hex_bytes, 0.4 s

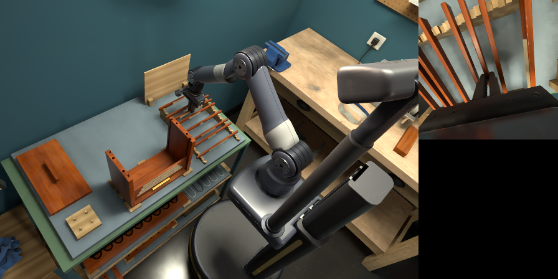R 90 1050 956, 0 100 0, -67 0 75, 8. Base. Camera 1146, 14 79 59, 99 -17 0

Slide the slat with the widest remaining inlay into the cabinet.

8137825B6800800800FFE800800800
